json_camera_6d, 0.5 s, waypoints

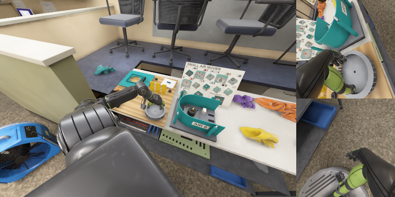R 259 782 531, -32 1 95, 83 47 28, 96, tips 15 -12 123, 21 106 124, 4 106 125, -13 107 122, -28 104 102. L 48 66 733, -9 52 85, -100 -8 -6, 72, tips 15 -3 124, 21 -90 125, 4 -90 125, -12 -91 121, -28 -92 108. Base. Head 50 47. Camera 1424, 0 -69 -73
{"right": {"position": [0.259, 0.782, 0.531], "rotation": [0.446, -0.880, 0.161, 0.834, 0.474, 0.281], "gripper": 0.096, "thumb": [0.015, -0.012, 0.123], "index": [0.021, 0.106, 0.124], "middle": [0.004, 0.106, 0.125], "ring": [-0.013, 0.107, 0.122], "little": [-0.028, 0.104, 0.102]}, "left": {"position": [0.048, 0.066, 0.733], "rotation": [-0.036, 0.850, -0.525, -0.995, -0.078, -0.057], "gripper": 0.072, "thumb": [0.015, -0.003, 0.124], "index": [0.021, -0.090, 0.125], "middle": [0.004, -0.090, 0.125], "ring": [-0.012, -0.091, 0.121], "little": [-0.028, -0.092, 0.108]}, "base": [0.000, 0.000, 0.000], "head": [0.877, 0.813]}

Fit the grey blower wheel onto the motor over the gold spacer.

{"right": {"position": [0.259, 0.782, 0.531], "rotation": [0.447, -0.880, 0.162, 0.833, 0.476, 0.282], "gripper": 0.096, "thumb": [0.015, -0.012, 0.123], "index": [0.021, 0.106, 0.124], "middle": [0.004, 0.106, 0.125], "ring": [-0.013, 0.107, 0.122], "little": [-0.028, 0.104, 0.102]}, "left": {"position": [0.048, 0.091, 0.762], "rotation": [-0.044, 0.850, -0.525, -0.995, -0.083, -0.050], "gripper": 0.072, "thumb": [0.015, -0.003, 0.124], "index": [0.021, -0.090, 0.125], "middle": [0.004, -0.090, 0.125], "ring": [-0.012, -0.091, 0.121], "little": [-0.028, -0.092, 0.108]}, "base": [0.000, 0.000, 0.000], "head": [0.877, 0.813]}
